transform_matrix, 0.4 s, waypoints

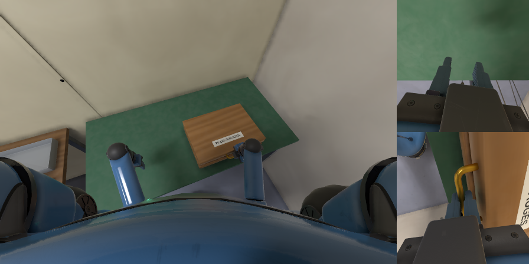R 397 -224 94, 17 7 -98, 91 37 19, 10. L 314 320 142, 0 0 -100, 18 -98 0, 40. Base. Head 0 60. Camera 96 1 903, 50 0 -87, 0 -100 0
right matrix: -0.373 0.911 0.174 0.397 0.928 0.367 0.070 -0.224 0.000 0.187 -0.982 0.094; gripper: 0.010
left matrix: 0.984 0.176 0.005 0.314 0.176 -0.984 -0.002 0.320 0.004 0.003 -1.000 0.142; gripper: 0.040
base: 0.000 0.000 0.000
head: 0.000 1.052

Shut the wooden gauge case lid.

right matrix: -0.372 0.911 0.178 0.400 0.928 0.366 0.067 -0.226 -0.004 0.190 -0.982 0.092; gripper: 0.007
left matrix: 0.984 0.176 0.004 0.314 0.176 -0.984 -0.002 0.320 0.004 0.003 -1.000 0.142
